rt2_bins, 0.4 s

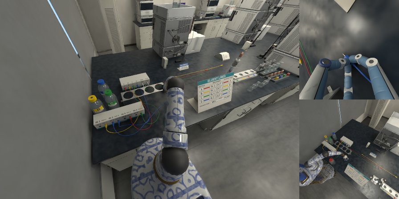R 599 -377 17, 14 -56 -82, -19 79 -58, 2, tips 0 -5 140, 10 2 143, -11 3 143. Base. Camera 13 124 797, 62 -23 -75, -35 -94 0

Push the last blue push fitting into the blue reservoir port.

0 128 128 127 128 128 128 222 128 128 127 128 128 127 129 128 127 128 128 128
